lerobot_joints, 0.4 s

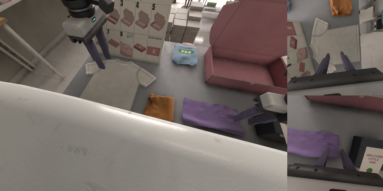R joints 108 81 -117 125 -93 81 -135, 344 -353 844, 0 0 -100, 0 -100 0, 46. L joints 118 57 -108 116 -74 89 -34, 399 251 963, 0 0 -100, -100 0 0, 46. Torso joints 315. Base. Head 15 62. Camera 132 17 1264, 45 12 -88, 26 -97 0
{"right_j1.pos": 108.0, "right_j2.pos": 80.5, "right_j3.pos": -116.9, "right_j4.pos": 125.2, "right_j5.pos": -93.1, "right_j6.pos": 81.0, "right_j7.pos": -135.5, "right_grip.pos": 36, "left_j1.pos": 118.2, "left_j2.pos": 57.0, "left_j3.pos": -108.0, "left_j4.pos": 115.8, "left_j5.pos": -73.8, "left_j6.pos": 88.9, "left_j7.pos": -33.9, "left_grip.pos": 36, "t1.pos": 314.7, "forward.pos": 0.0, "left.pos": 0.0, "turn_left.pos": 0.0, "pan.pos": 15.0, "tilt.pos": 62.1}

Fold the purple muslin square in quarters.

{"right_j1.pos": 104.6, "right_j2.pos": 80.7, "right_j3.pos": -118.3, "right_j4.pos": 124.3, "right_j5.pos": -95.2, "right_j6.pos": 76.4, "right_j7.pos": -136.8, "right_grip.pos": 36, "left_j1.pos": 118.2, "left_j2.pos": 57.0, "left_j3.pos": -108.0, "left_j4.pos": 115.8, "left_j5.pos": -73.8, "left_j6.pos": 88.8, "left_j7.pos": -33.9, "left_grip.pos": 36, "t1.pos": 314.7, "forward.pos": 0.0, "left.pos": 0.0, "turn_left.pos": 0.0, "pan.pos": 15.0, "tilt.pos": 62.1}
